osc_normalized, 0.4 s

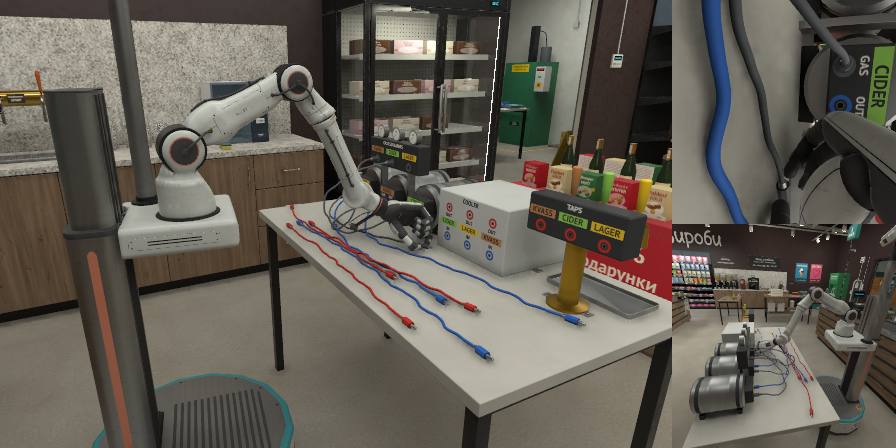R 800 3 805, 43 -65 -63, 84 55 1, 17, tips 23 39 154, 24 93 157, 8 61 105, -14 57 94, -30 56 84. Base. Camera 108 -1267 1362, 27 91 -32, 96 -29 -1

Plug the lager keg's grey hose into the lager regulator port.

[0.000, 0.000, 0.000, 0.000, 0.000, 0.000, 0.89, 0.005, 0.040, -0.004, 0.007, -0.043, -0.004, 0.000, 0.000, 0.000, 0.000, 0.000, 0.000, 0.000, 0.000, 0.000, 0.000, 0.000, 0.000]
